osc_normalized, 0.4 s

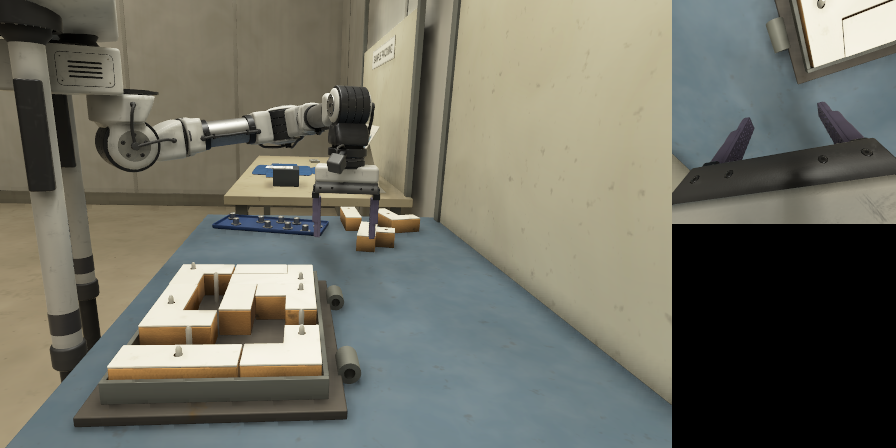R 592 -314 103, 0 -1 -100, -90 43 0, 90. Base. Camera 243 -1010 316, 42 87 -25, 91 -42 3

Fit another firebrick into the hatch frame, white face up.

[0.467, 0.492, -0.010, -0.002, 0.005, -0.089, -0.97, 0.000, 0.000, 0.000]
